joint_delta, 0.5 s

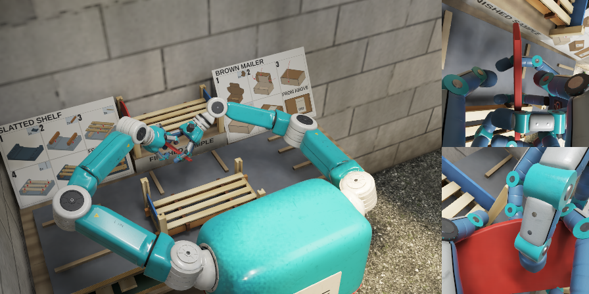R joints 89 24 -55 69 118 -58 59, 511 122 219, -10 84 -53, 99 2 -16, 78, tips 0 -44 123, 50 0 124, 0 48 124, -37 0 123. L joints 102 69 -75 103 -69 54 30, 526 133 252, 35 -56 -75, 78 -27 57, 54, tips 0 34 123, 34 0 123, 0 -33 123, -34 0 123. Torso joints 350. Base. Camera -638 501 1293, 68 -33 -66, -45 -89 -2

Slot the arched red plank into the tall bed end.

R500500500500500500500485t500504500i486499500m505491500r505499499 L500500500500500500500482t500490500i491500500m500509500r510500500
